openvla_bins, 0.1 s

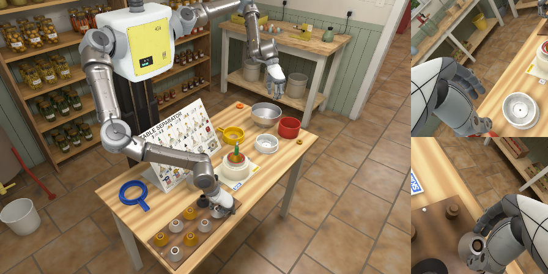R 57 301 1111, -21 67 71, 94 33 -3, 40, tips 14 21 134, 25 75 135, 7 79 135, -11 44 65. L 342 -216 1360, 2 78 63, -37 -58 73, 42, tips 14 -21 134, 26 -80 135, 7 -80 135, -11 -44 71. Base. Camera 971, -1 -78 -63

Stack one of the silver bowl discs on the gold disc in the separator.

128 120 122 128 128 128 62 128 128 128 128 128 128 128 128 128 128 128 128 128 128 128 128 128 128 105 128 128 128 128 128 128 128 128 128 128 128 128 128 128 128
